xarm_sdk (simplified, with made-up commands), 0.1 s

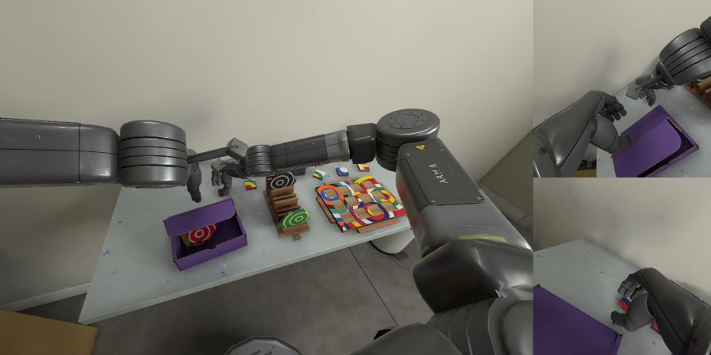R 564 -54 74, 4 39 -92, 98 16 11, 36, tips 15 21 124, 21 73 126, 4 72 125, -12 73 122, -28 75 109. L 437 2 216, 10 -1 -99, -99 4 -10, 36, tips 15 -22 124, 21 -73 125, 4 -72 125, -13 -73 122, -28 -74 109. Base. Camera 92 -31 546, 67 -27 -69, -36 -93 2
right.set_servo_cartesian([564.4, -54.3, 74.0, 173.0, -22.2, 101.8])
right.set_gripper_position(320)
right.move_thumb(14.8, 21.3, 124.4)
right.move_index(20.8, 72.5, 125.5)
right.move_middle(4.1, 72.3, 125.3)
right.move_ring(-12.4, 73.2, 121.8)
right.move_little(-27.8, 74.7, 109.1)
left.set_servo_cartesian([436.9, 1.7, 216.5, -174.1, -0.1, -92.5])
left.set_gripper_position(316)
left.move_thumb(15.1, -21.6, 124.4)
left.move_index(21.2, -72.6, 125.4)
left.move_middle(3.9, -72.0, 125.2)
left.move_ring(-12.5, -73.0, 121.5)
left.move_little(-27.9, -74.4, 108.9)
base.move(0.0, 0.0, 0.0)

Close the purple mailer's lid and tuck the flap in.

right.set_servo_cartesian([564.5, -54.5, 72.8, 173.1, -22.2, 101.8])
right.set_gripper_position(324)
right.move_thumb(15.0, 22.0, 124.4)
right.move_index(21.1, 73.1, 125.9)
right.move_middle(4.1, 71.7, 125.3)
right.move_little(-27.8, 74.9, 109.1)
left.set_servo_cartesian([434.9, 1.2, 213.4, -174.1, -0.1, -92.6])
left.set_gripper_position(319)
left.move_thumb(15.2, -21.5, 124.4)
left.move_index(21.0, -72.3, 125.8)
left.move_middle(3.9, -72.1, 125.2)
left.move_ring(-12.5, -73.1, 121.5)
left.move_little(-27.9, -74.6, 108.9)
base.move(0.2, 0.0, 0.0)
